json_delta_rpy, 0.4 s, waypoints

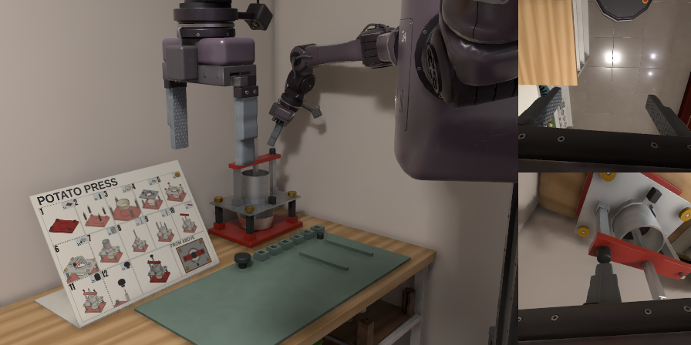R 434 -758 270, 43 -3 -90, 9 100 1, 0. L 378 277 482, 0 0 -100, -78 62 0, 110. Base. Camera 232 876 615, 14 -96 -26, -99 -14 -1

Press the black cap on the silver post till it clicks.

{"right": {"position": {"x": -1.6, "y": 1.2, "z": 0.8}, "rotation": {"roll": -0.5, "pitch": 0.4, "yaw": 0.1}}, "left": {"position": {"x": -0.1, "y": -0.2, "z": 0.0}, "rotation": {"roll": 0.1, "pitch": 0.3, "yaw": 0.0}}, "base": {"forward": 0.1, "left": 0.1, "turn_left": 0.0}}
